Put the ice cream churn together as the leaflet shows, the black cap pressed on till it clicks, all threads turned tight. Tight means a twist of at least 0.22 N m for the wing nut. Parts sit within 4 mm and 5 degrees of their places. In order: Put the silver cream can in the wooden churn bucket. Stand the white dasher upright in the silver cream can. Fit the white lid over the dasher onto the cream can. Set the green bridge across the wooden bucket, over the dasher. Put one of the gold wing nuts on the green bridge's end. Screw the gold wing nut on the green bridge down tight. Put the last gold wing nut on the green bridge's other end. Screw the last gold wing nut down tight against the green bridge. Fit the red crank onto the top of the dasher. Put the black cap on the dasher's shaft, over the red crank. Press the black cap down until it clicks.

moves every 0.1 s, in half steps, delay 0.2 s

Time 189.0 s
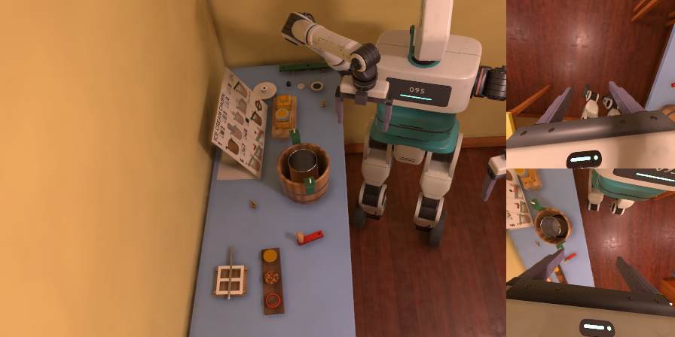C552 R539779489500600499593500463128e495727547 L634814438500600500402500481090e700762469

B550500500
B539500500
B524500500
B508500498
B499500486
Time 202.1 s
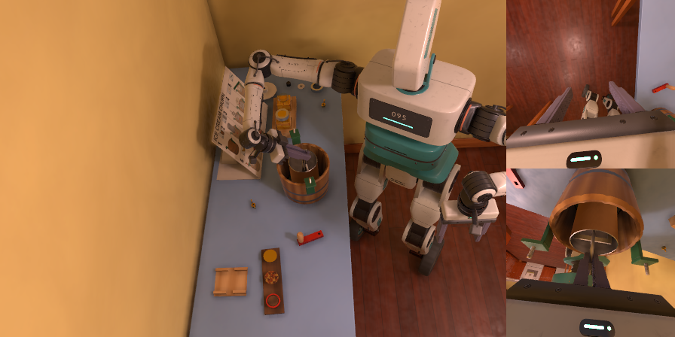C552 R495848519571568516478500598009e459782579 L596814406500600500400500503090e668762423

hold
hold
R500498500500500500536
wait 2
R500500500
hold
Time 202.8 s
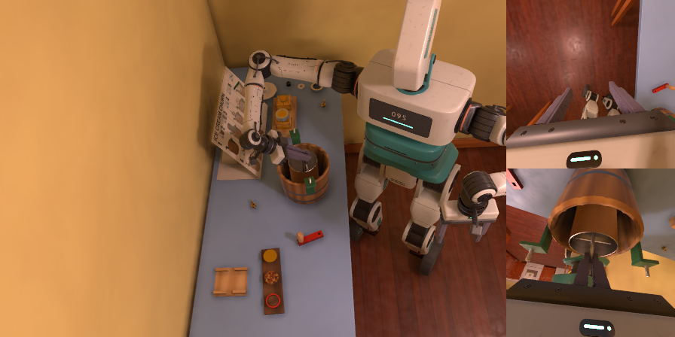C552 R495849519571568516478499598010e459783579 L596814406500600500400500503090e668762423

hold
hold
hold
R490490497
R479480494499500502500
R470476492497498505500
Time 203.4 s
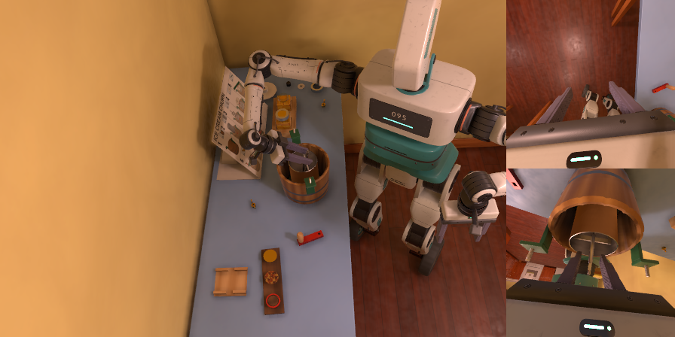C552 R494849519571568516478500598045e459783579 L596814406500600500400500503090e668762423

R467478490494496508500
R455480482490494515500
R444484474485492521500
R431488468483490525500
R425490462485490526500
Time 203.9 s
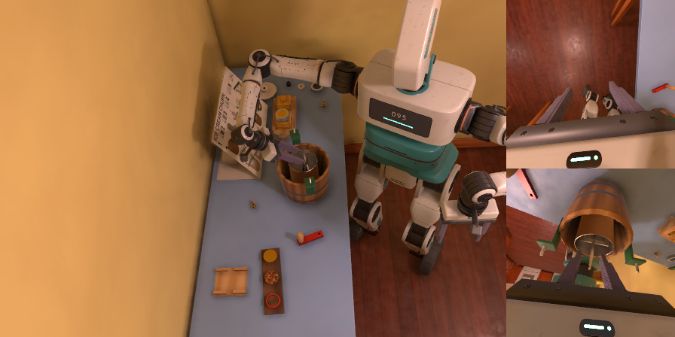C552 R484843515564575514475504597045e459781578 L596814406500600500400500503090e668762423

R422494459486490524500
R424498460487490522500
R438502467491492518500
R456502476494494513500
R477502488496498507500
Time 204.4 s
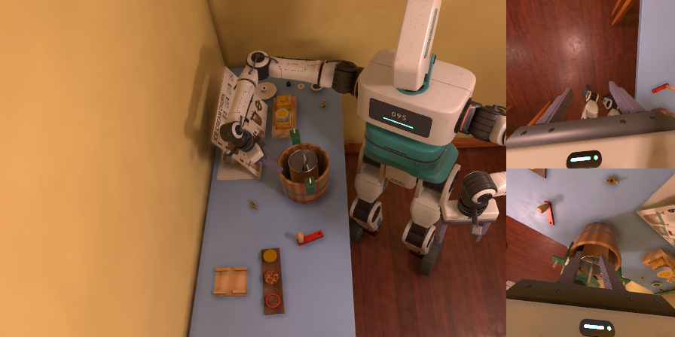C552 R465841505545589507465510593045e458777572 L596814406500600500400500503090e668762423

R493500496498500504500
R500500500
hold
hold
hold
hold
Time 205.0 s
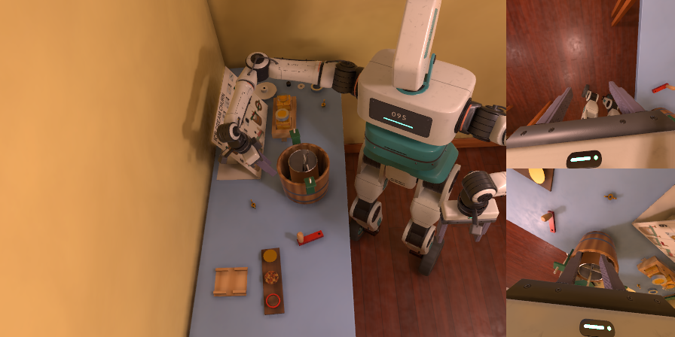C552 R460842502541591506463511592045e457776569 L596814406500600500400500503090e668762423

R502500501
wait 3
B500500498
B500500492
B500500482
R499502502 B500500472
R498502504 B500500463
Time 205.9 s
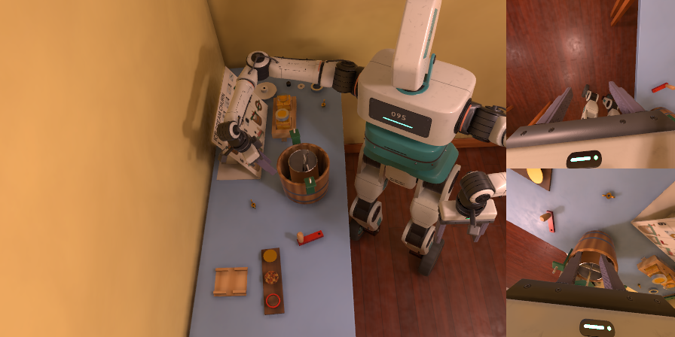C552 R460841504541591506464511593045e457776570 L594814406500600500400500504090e667762422

L497500501 B500500455
B500500447
B500500440
B500500434
B500500429
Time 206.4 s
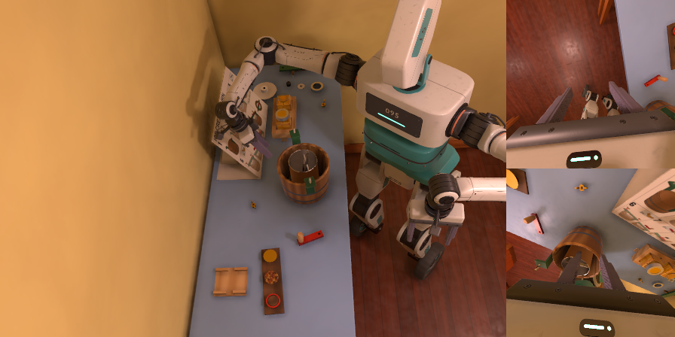C552 R457842527542591499480511597045e465776590 L573814407500600500402500521090e650761412

R501500503 B500500425
B500500422
B500500420
B500500420
L498500499 B500500420
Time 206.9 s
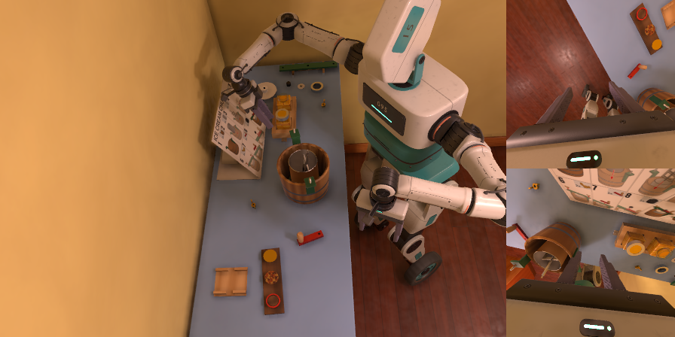C552 R461842564540591487508511599045e486777622 L539814417500600500412500547090e615761400

B500500421
B500500424
B500500428
L502500501 B500500433
B500500438
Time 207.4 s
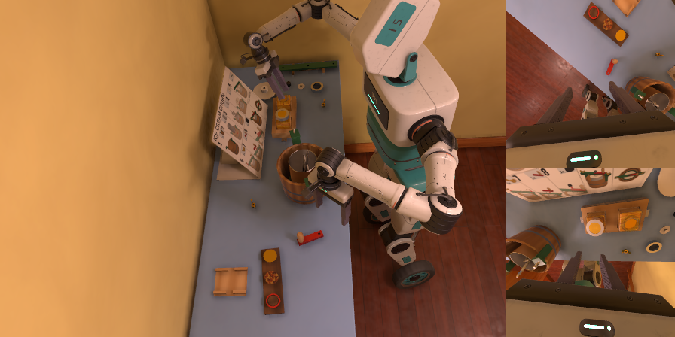C552 R477842600534591476537511592045e517777649 L507814437500600500430500571090e574761398

B500500445
R498500499 B500500453
L501500498 B500500461
B500500470
B500500479
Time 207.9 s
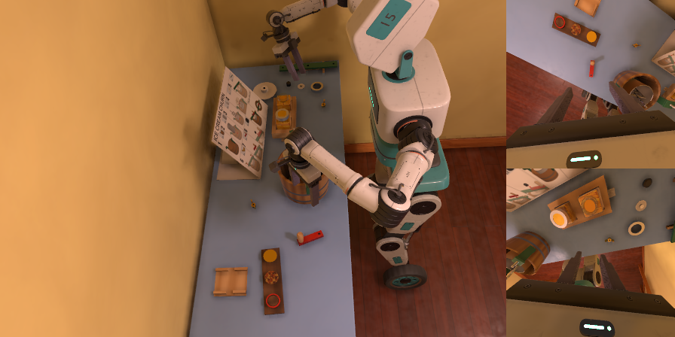C552 R494842622528591469555511583045e545777662 L490814456500600500446500584090e545761405

R499500497 L501500498 B500500489
hold
hold
hold
L500500500
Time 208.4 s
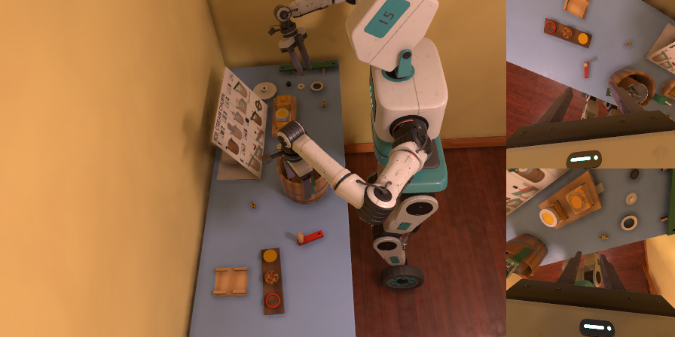C552 R499842627526591468560511580045e554776664 L486814461500600500451500587090e537762408

hold
hold
R483500512503498504500
R461502525504496509500
R436508539512492517500
R418512553517488524525
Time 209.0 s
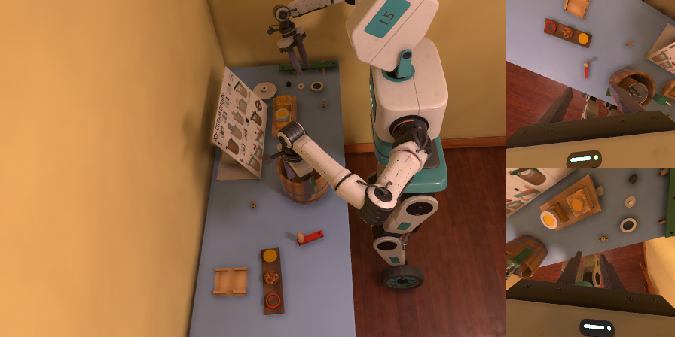C552 R496842629525592469559511580045e553776664 L486814461500600500451500587090e537762408

R406518563518486527500
R400528566519488525500
R400540566521488524500
R404550562521488524500e454508475
R415564558520488523500e460516478
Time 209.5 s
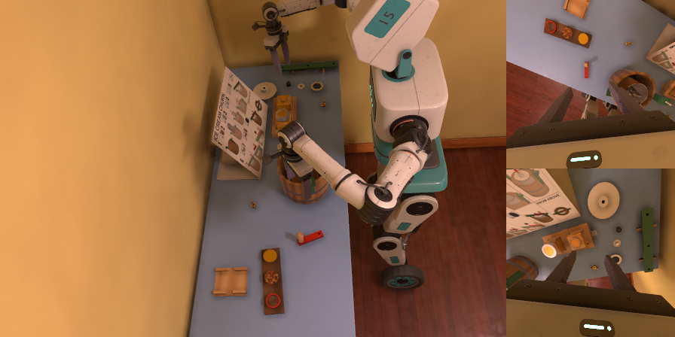C552 R472847644508599485547510588070e543775659 L486814461500600500451500587090e537762408

R425578552519488521500e466526479
R439588541520490519500
R454590530516492517500
R470576519510494512500
R484558510
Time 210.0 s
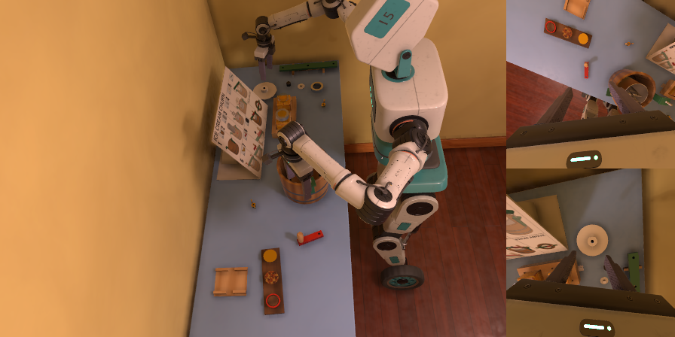C552 R452867657491600502537502593070e532781652 L486814461500600500451500587090e537762408

R494530504503500504500
R499510502
hold
hold
hold
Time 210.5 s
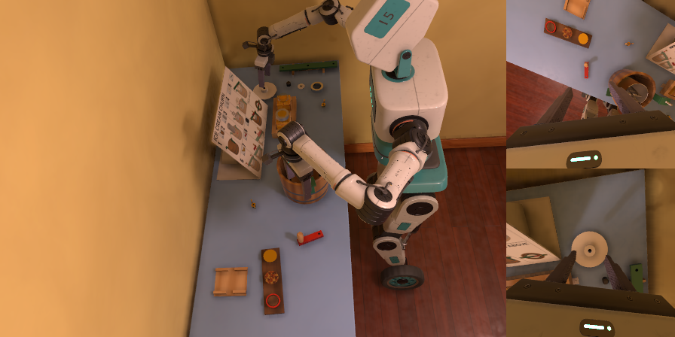C552 R449877659487599505535500594070e529787651 L486814461500600500451500587090e537762408

R496524498
R492546498500498500478
R489558499
R491556500500500500500
R495544502
R495528502
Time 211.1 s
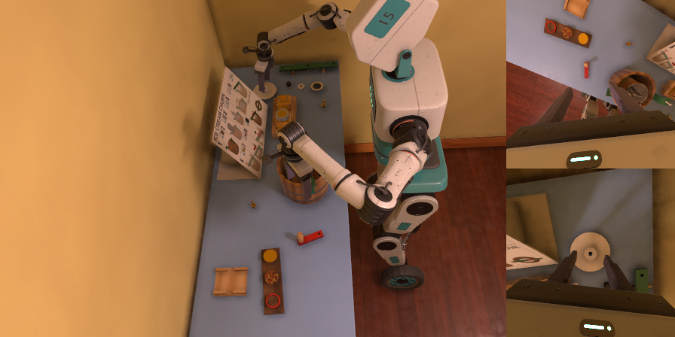C552 R448885659487599505534500594055e527792648 L486814461500600500451500587090e537762408

R497514501
hold
hold
R500498500500500500464
hold
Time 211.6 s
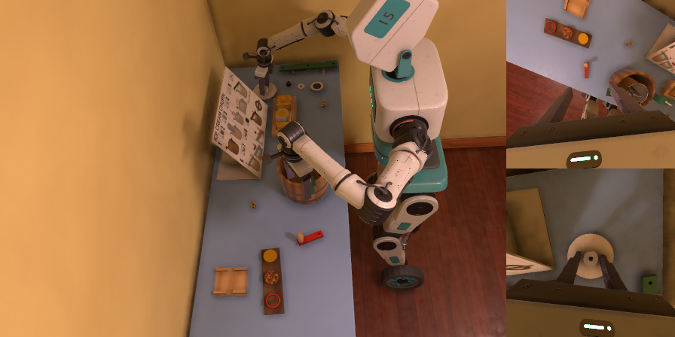C552 R447892659487599505534500594048e524796645 L486814461500600500451500587090e537762408

R500500500
hold
hold
hold
hold
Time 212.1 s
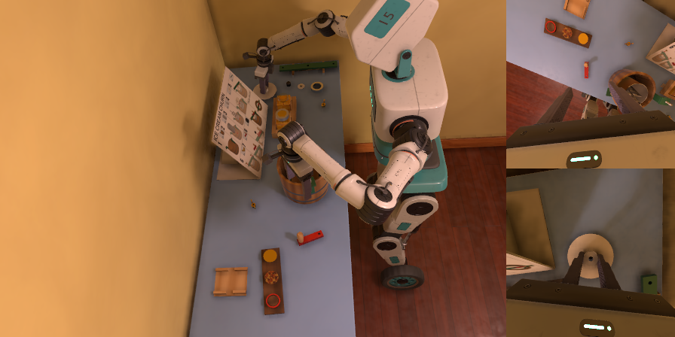C552 R447892659487599505535500594031e524796645 L486814461500600500451500587090e537762408

hold
R500482500
R500462500
R501436498
R502414496500498500500
R504390491501496498500
